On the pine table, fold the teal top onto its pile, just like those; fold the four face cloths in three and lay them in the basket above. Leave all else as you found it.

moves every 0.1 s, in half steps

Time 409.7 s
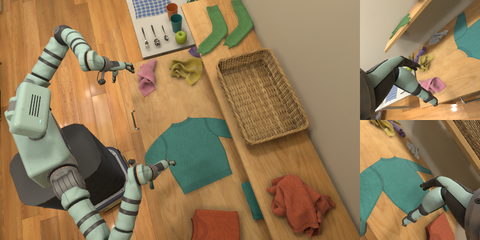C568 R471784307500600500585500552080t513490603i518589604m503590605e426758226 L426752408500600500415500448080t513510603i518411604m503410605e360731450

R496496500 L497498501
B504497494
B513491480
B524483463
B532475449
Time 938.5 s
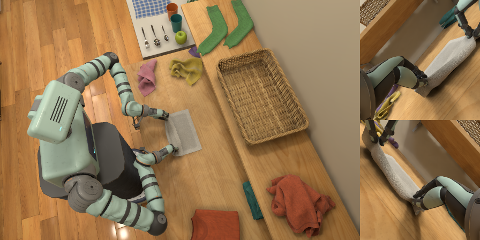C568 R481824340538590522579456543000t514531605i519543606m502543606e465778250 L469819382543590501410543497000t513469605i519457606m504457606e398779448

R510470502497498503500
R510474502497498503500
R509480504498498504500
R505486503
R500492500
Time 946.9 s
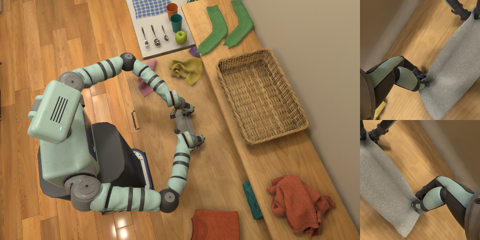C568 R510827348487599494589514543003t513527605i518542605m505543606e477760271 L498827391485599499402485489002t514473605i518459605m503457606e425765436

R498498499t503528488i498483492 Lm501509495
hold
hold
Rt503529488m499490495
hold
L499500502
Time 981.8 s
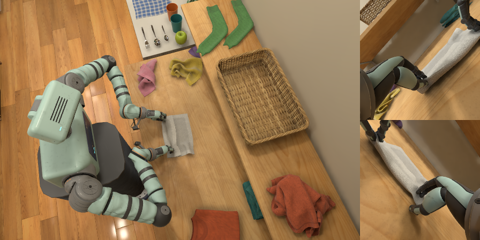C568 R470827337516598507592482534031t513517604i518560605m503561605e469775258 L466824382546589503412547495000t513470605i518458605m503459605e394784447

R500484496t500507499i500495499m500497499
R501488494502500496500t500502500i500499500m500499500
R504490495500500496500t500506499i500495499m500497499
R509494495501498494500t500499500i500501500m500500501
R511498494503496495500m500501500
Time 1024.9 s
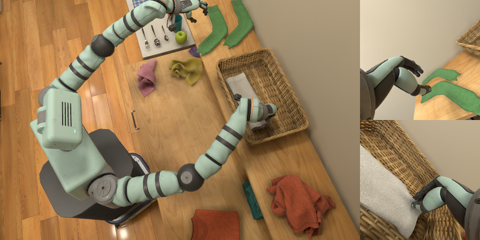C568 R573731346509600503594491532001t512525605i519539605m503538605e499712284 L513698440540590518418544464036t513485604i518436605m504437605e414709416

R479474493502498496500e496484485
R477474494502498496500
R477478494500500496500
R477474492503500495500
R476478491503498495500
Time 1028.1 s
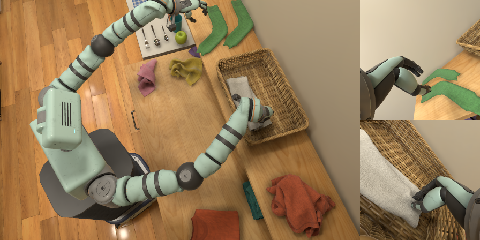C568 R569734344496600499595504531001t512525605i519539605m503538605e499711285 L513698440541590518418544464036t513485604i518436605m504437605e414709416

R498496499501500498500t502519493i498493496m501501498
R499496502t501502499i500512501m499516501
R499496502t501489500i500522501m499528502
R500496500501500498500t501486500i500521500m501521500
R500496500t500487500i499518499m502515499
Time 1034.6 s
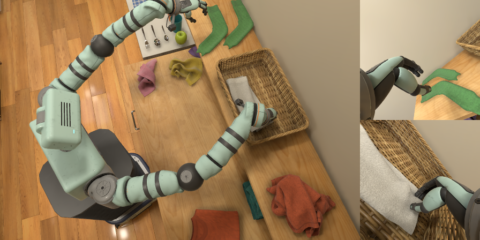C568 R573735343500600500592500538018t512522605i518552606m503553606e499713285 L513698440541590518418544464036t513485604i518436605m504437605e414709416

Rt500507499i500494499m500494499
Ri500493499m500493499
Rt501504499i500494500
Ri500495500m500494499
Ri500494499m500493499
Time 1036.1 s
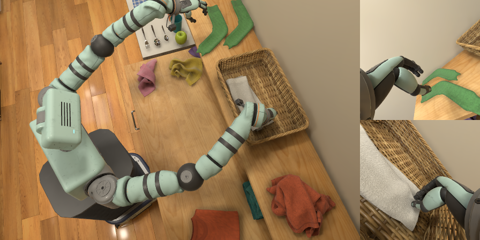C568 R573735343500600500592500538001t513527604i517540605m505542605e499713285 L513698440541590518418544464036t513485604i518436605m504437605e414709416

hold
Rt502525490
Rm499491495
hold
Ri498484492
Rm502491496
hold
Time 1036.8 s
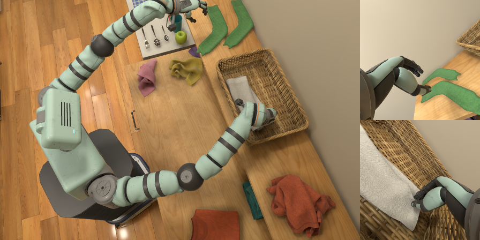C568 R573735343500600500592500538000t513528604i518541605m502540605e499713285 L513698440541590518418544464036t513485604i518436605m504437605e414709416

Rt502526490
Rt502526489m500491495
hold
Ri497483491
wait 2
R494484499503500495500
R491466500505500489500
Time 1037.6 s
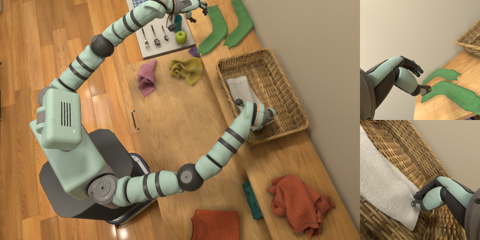C568 R573734343502600501592498538000t513528605i518540605m504541606e499713284 L513698440541590518418544464036t513485604i518436605m504437605e414709416

R488456501506500487500
R484452501507500485500
R480448504508500484500
R482446505507500481500
R481446507508500477500
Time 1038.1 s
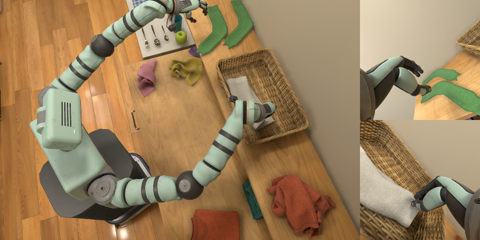C568 R570723344514599506591485538000t513528605i518541605m504541606e498709277 L513698440541590518418544464036t513485604i518436605m504437605e414709416

R481444509511500476500
R479442512512500475500
R475442515513500473500
R475440517511500472500m501490494
R475440517511500472500e493486492
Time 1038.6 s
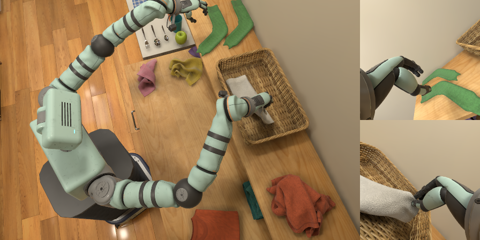C568 R566708347538591516585459535000t513528604i518541605m504541606e497705271 L513698440540590518418544464036t513485604i518436605m504437605e414709416

R475440517513500473500e494486495
R475440517512500475500t502526489m502492496e494488499
R477442516511500476500
R477442516508500477500
R477444516507500479500
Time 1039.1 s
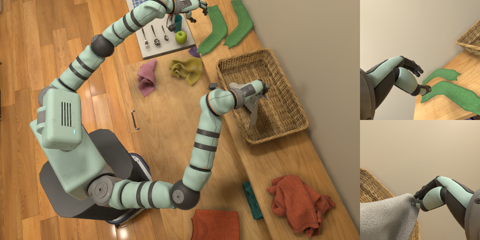C568 R561692352558578524572437529000t514529604i519541605m504540606e495702270 L513698440541590518418544464036t513485604i518436605m504437605e414709416

R476446513509500480500
R479448512508500482500
R479450512506500483500
R479452512507500485500
R481456513506500487500
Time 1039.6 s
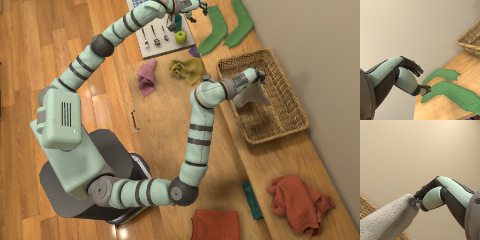C568 R557678356571565529560424524000t514529604i519541605m505540606e494699273 L513698440541590518418544464036t513485604i518436605m504437605e414709416

R483460512504500486500
R485464509505500489500
R489478504
hold
hold
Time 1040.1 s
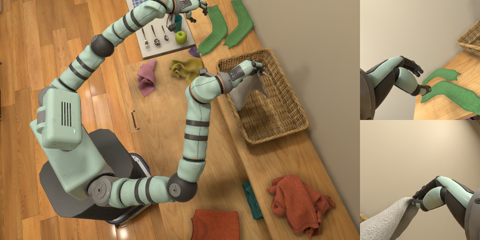C568 R554670359576558531554418521000t514529604i519541605m505540606e493698275 L513698440541590518418544464036t513485604i518436605m504437605e414709416

hold
hold
hold
R498496499
hold
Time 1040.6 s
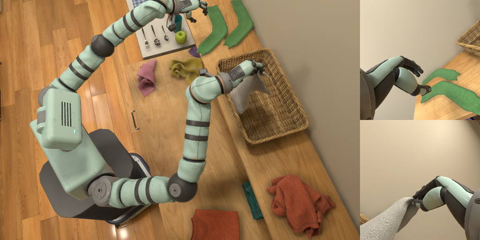C568 R554670359576558531554418521000t514529604i519541605m505540606e493698275 L513698440541590518418544464036t513485604i518436605m504437605e414709416

hold
hold
hold
hold
hold
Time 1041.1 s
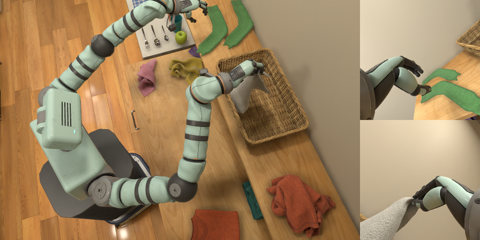C568 R554670359576558531554418521000t514529604i519541605m505540606e493698275 L513698440541590518418544464036t513485604i518436605m504437605e414709416

hold
hold
hold
hold
hold
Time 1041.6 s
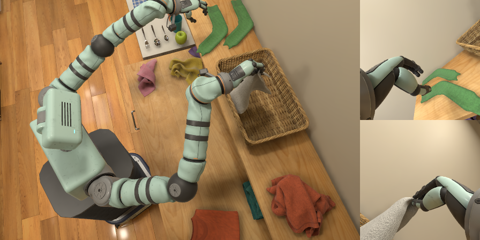C568 R554670359576558531554418521000t514529604i519541605m505540606e493698275 L513698440541590518418544464036t513485604i518436605m504437605e414709416

hold
hold
hold
hold
hold
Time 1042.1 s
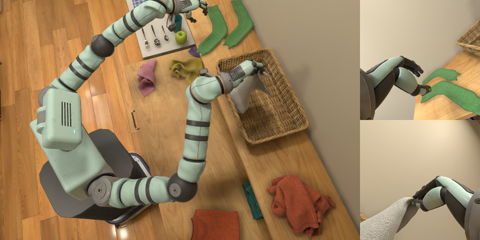C568 R554670359576558531554418521000t514529604i519541605m505540606e493698275 L513698440541590518418544464036t513485604i518436605m504437605e414709416

hold
hold
hold
hold
hold
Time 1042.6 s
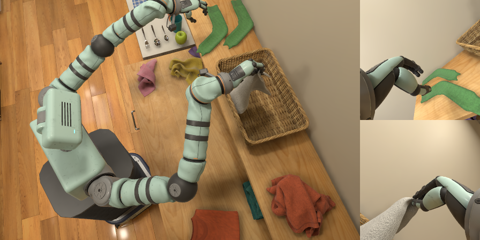C568 R554670359576558531554418521000t514529604i519541605m505540606e493698275 L513698440541590518418544464036t513485604i518436605m504437605e414709416

hold
hold
hold
hold
hold
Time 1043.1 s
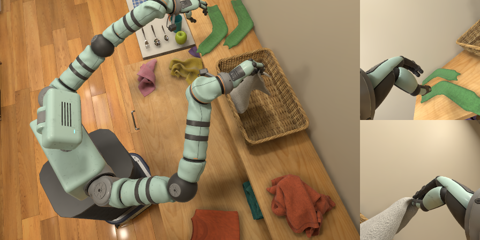C568 R554670359576558531554418521000t514529604i519541605m505540606e493698275 L513698440541590518418544464036t513485604i518436605m504437605e414709416

hold
hold
hold
hold
hold
R492470503501498494500 L484498501
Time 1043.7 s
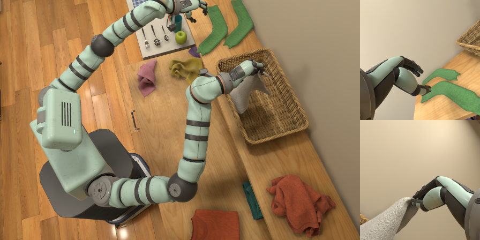C568 R554670359576558531554418521000t514529604i519541605m505540606e493698275 L513698440541590518418544464036t513485604i518436605m504437605e414709416

R488442508502498490500e488480521 L473498505
R482432511505498489500e486476526 L466496506
R475432511505498489500e486478526 L462498507
R471440511504498491500 L460498506
R470448513503498493500 L457498507
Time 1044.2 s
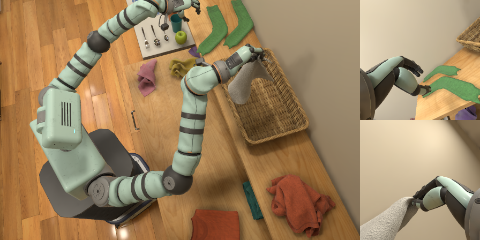C568 R551655361579551534546414520000t514529604i519541605m505540606e489692280 L506699442541590518418545464036t513485604i518436605m504437605e407712425

R466464513503498495500 L455498506499500502500
R458478516503496495500 L451500506
R447490515502494496500 L444508507499502502500
R433496517500494500500 L437522508498504504500
R421496519500494500500 L430534508498508504500
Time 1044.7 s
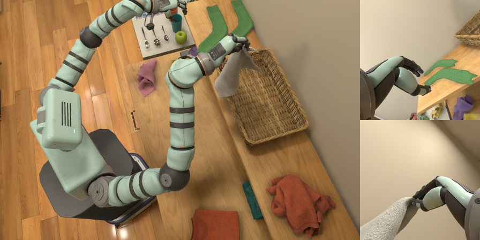C568 R537649366580547538542412520000t514529604i519541605m505540606e487689282 L491701445540590517417543464036t513485604i518436605m504437605e395717435

R416496521500492500500e489486504 L430542508497508505500
R425500520500492500500e489486506 L438544505496508505500
R436508519499494502500 L450544499498510504500
R447524520497494507500 L458546496498510504500
R453540520495496511500 L462548496498510504500
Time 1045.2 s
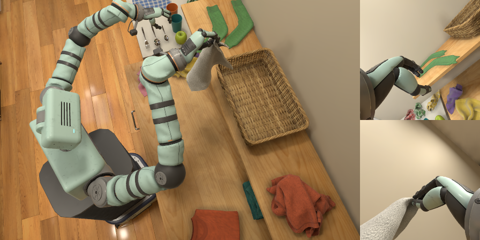C568 R519650372577548542542412523000t514529604i519541605m505540606e485687283 L476713446539591514414541470036t513485604i518436605m504437605e379726443

R456558519491496514500 L467550496498510504500
R458572520490496517500 L467550496498510504500
R461580517489496519500e505506509 L469548495499510502500
R466584517488496521500e505506509 L472550494499510502500
R474582514488496521500e506510511 L475548493498510504500
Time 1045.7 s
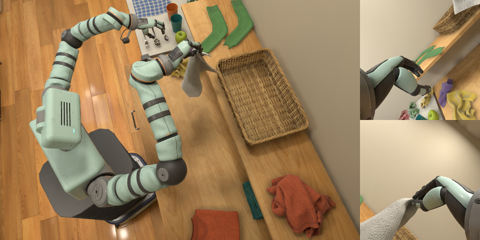C568 R507672379566564540554423533000t514529604i519541605m505540606e486688286 L467729445538592509410539479036t513485604i518436605m504437605e366734446

R481578513487496518500 L477548492498510504500
R485572513487496518500 L478546490499510502500
R486566511490496517500 L479542493499508502500
R486566511490496517500 L479540493499508502500
R489564510491496516500 L480538491499508502500
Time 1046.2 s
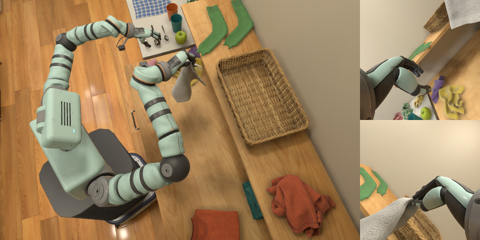C568 R503694383553577535565437543000t514529604i519541605m505540606e488692289 L461742443537593505408537486036t513485604i518436605m504437605e357741447

R491562509489496515500 L482538492501508503500
R492560507489496515500 L485536493501508503500
R493560506491498516500 L485534493499508502500
R495558506491498516500 L485532493499508502500
R496556505491498516500 L487530494499506502500
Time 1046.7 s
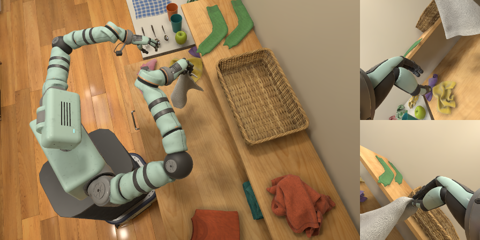C568 R500712386540587528571451550000t514529604i519541605m505540606e491697292 L457753442535593502407535493036t513485604i518436605m504437605e351745446

R497552503491496514500 L489528495499506502500
R497548501491496511500 L492524494501506503500
R498542499491498511500 L492520494502506501500
R499526497 L495512496500504500500
R499506497
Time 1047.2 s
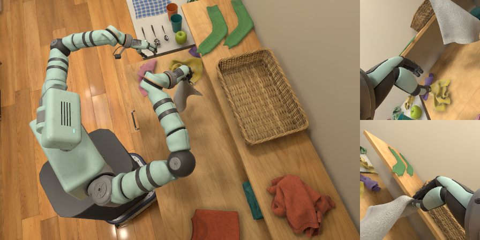C568 R500725387531593522575462555000t514529605i519541605m505540606e493701294 L455760442535594501406535498036t513485604i518436605m504437605e348748446

hold
hold
hold
hold
R500496496
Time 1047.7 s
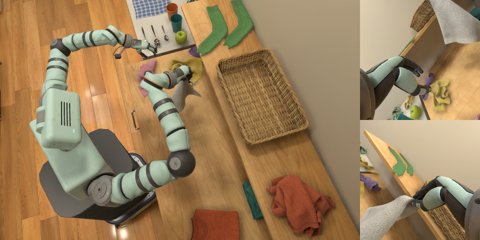C568 R500725387531593522575462555000t514529605i519541605m505540606e493701294 L455760442534594501406534498036t513485604i518436605m504437605e348748446

R503496495 L502496496
hold
hold
hold
hold
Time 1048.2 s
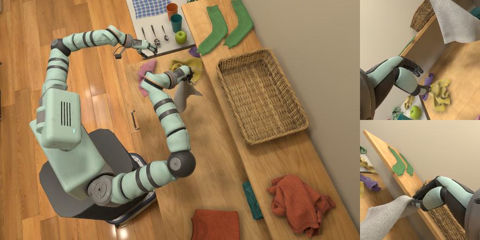C568 R500725387531593522575462555000t514529605i519541605m505540606e493701293 L455760442534594501406534498036t513485604i518436605m504437605e348748446

B500501495
B500504482
B501508465
B502512450
B502514440
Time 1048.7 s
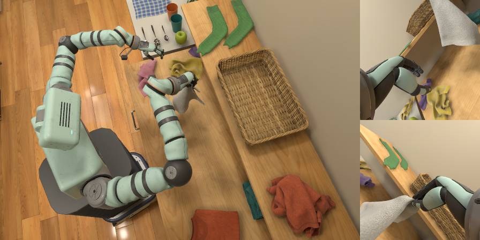C568 R505724378533593519580462547000t514529604i519541605m505540606e489701285 L465760436534594497406534507036t513485604i518436605m504437605e360748451

B502514435
B502514437
B502513443
B501510454
B500507469
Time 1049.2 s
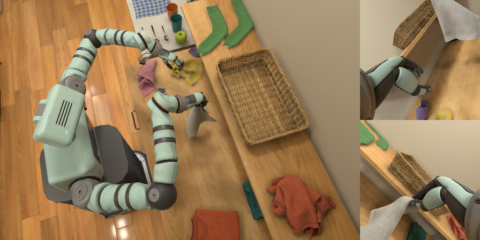C568 R513725355536593511588462529000t513529604i519541605m505540606e477701268 L487760421533594490410534528036t513485604i518436605m504437605e387748459

B500503485
hold
hold
hold
hold
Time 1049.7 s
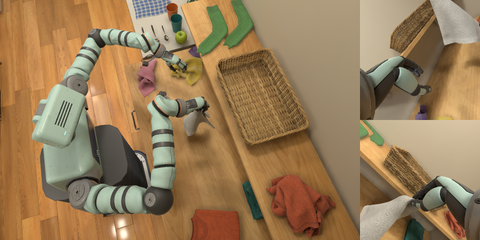C568 R514724352536593510589462526000t513529604i519541605m505540606e475701267 L490760419532594489411534530036t513485604i518436605m504437605e391748459

hold
hold
hold
hold
hold
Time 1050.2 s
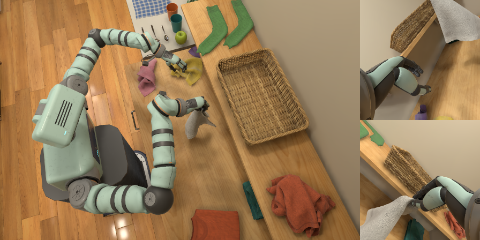C568 R514725352536593510589462526000t513529604i519541605m505540606e475701267 L490760419533594489411534530036t513485604i518436605m504437605e391748459

hold
hold
hold
hold
hold
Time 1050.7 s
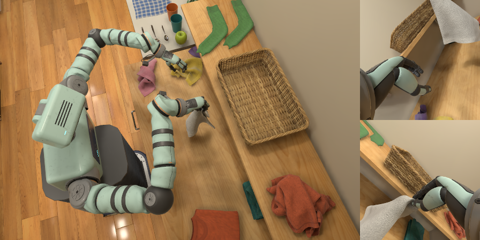C568 R514725352536593510589462526000t513529604i519541605m505540606e475701267 L490760419533594489411534530036t513485604i518436605m504437605e391748459

hold
hold
hold
hold
hold
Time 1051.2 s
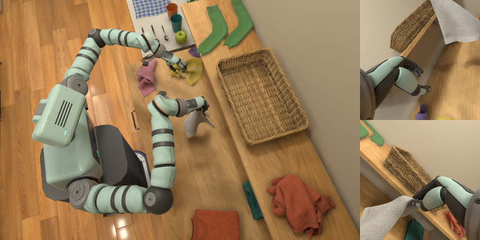C568 R514725352536593510589462526000t513529604i519541605m505540606e475701267 L490760419533594489411534530036t513485604i518436605m504437605e391748459

hold
hold
hold
hold
R497502497499494502500 L496506494494500504500t500498500
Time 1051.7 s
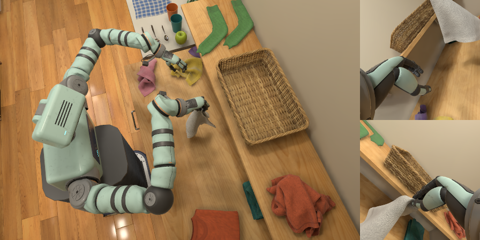C568 R514725352536593510589462526000t513529604i519541605m505540606e475701267 L490760419533594489411534530036t513485604i518436605m504437605e391748459

R497506497498488504500 L496516489485500509500t500499500i500501500m500501500
R500510496500484504500 L500522487482500510500
R501512494499484506500 L500524485480500511500
R500512496499482506500 L499526482477500511500
R498512495498480504500 L500526480477500511500
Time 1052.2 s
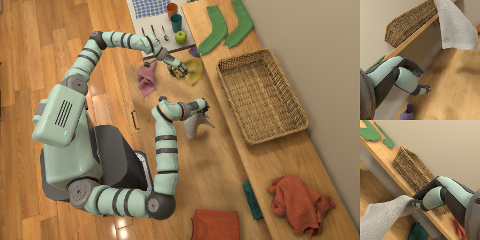C568 R514728352530594514586467539000t514529604i519541605m505540606e477706262 L489766415524593472408530524034t513484604i518437605m504437605e391752458

R498514495497478505500 L503526479474498512500
R497514497497478505500 L503526475473498512500
R500514496497478505500 L505524474473498512500
R500514496497476505500 L509522471473498512500
R498514495497476505500 L510522469471496511500
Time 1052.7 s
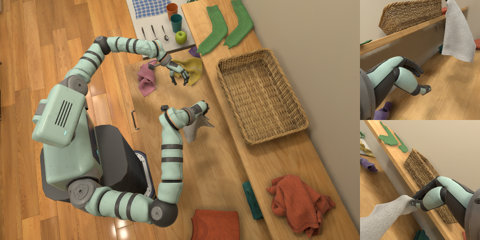C568 R514733352522596517577472558000t514529605i519541605m505540606e478712258 L491774408514585450404524516034t513484604i518437605m504438605e395759456

R498514495498476504500 L511520467471496511500
R498514495498476504500 L511518466472496509500
R498514495497476503500 L514518465472496507500
R498512495497476503500 L517516464472496507500
R498510495498478504500 L518512462475496506500
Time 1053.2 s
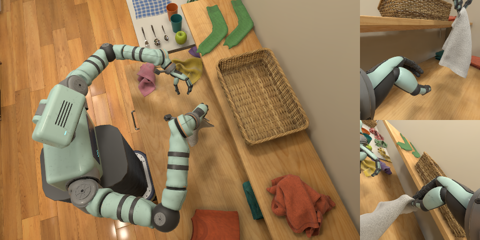C568 R513737351515597518562476575000t514529605i519541605m505539606e479718254 L495779399509569429402519506034t513484604i518437605m504438605e399768452

R497510497498478504500 L518512462475494506500
R497508497497480501500 L517510464478494505500
R497508497497482501500 L517508468480496504500
R497506497499484502500 L515504472483496503500
L508500482488496501500
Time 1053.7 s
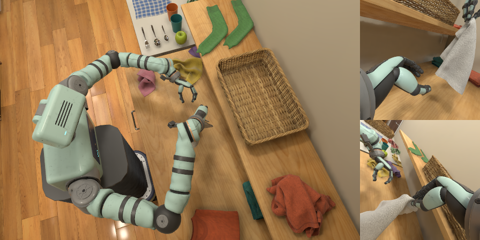C568 R513741351510598519548479585000t514529605i519541605m505539605e480722253 L500782389509554416401514499034t513484604i518437605m504438605e404775446

hold
hold
hold
hold
hold
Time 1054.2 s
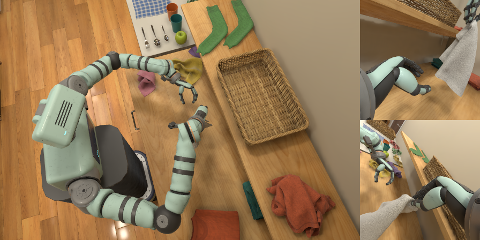C568 R513741351510598519547479585000t514529605i519541605m505539605e480722253 L500782388509552415401514498034t513484604i518437605m504438605e404776446

L498498499
hold
hold
hold
hold
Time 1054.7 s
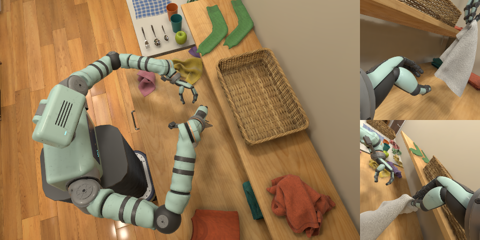C568 R513741351510598519547479585000t514529605i519541605m505539605e480722253 L500782388509552415401514498034t513484604i518437605m504438605e404776446

hold
hold
hold
hold
hold
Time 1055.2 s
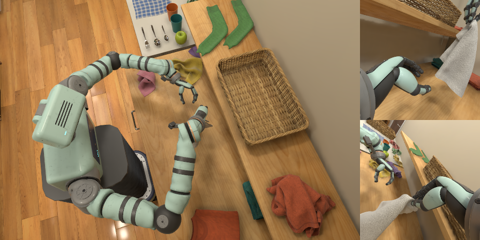C568 R513741351510598519548479585000t514529605i519541605m505539605e480722253 L500782389509552415401514498034t513484604i518437605m504438605e404776446

hold
hold
hold
hold
hold
hold
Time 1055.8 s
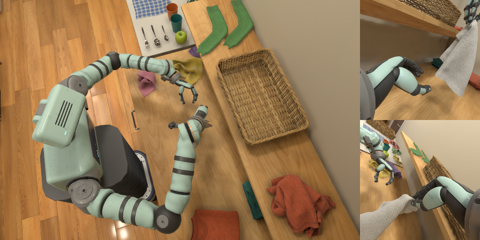C568 R513741351510598519548479585000t514529605i519541605m505539605e480722253 L500782389509552415401514498034t513484604i518437605m504438605e404776446

hold
hold
hold
R510506502497486501500 L495492506505504498500
R523514508495476502500 L491486514512508499500
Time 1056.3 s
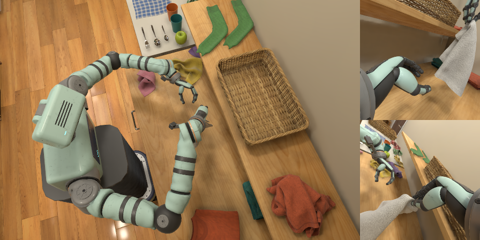C568 R514741351509598518544480588000t514529605i519541605m505539605e481723254 L500782389509554416401515499034t513484604i518437605m504438605e404775446

R525518512495472502500 L491484516514510498500
R524518511496472500500 L491484514514510498500
R520518509494472499500 L491484516514510498500
R515518507493472501500 L489486515515510496500
R511520505495472502500 L490486513516510494500
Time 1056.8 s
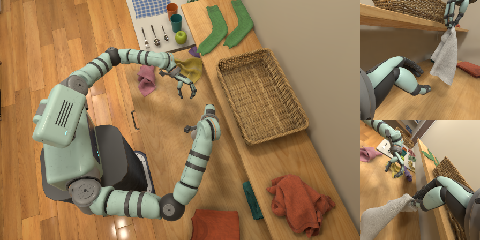C568 R520747354502599514519486597000t515529605i519541605m505538605e483729264 L498779394503564424402516510034t513484604i518437605m504438605e404770449

R511522505496474500500 L490488513516512494500
R509522504495478497500 L490490513516512494500
R505524503495478497500 L490490513516512494500
R501524503496482500500 L491490511516514494500
R500526500497486501500 L491492509517514492500
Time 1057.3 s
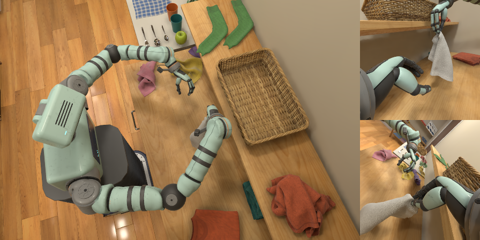C568 R523754355500600510499490600000t515529605i519541605m505538605e484733272 L496778398499574433405519523034t513484604i518437605m504438605e405766450

R496526498498490499500 L490494507518514490500
R491528496500492500500 L491496505518514490500
R477530492500494500500 L491498505518516490500
R464528488500496500500 L491500505518516489500
R457530484500496500500 L492504503518516489500
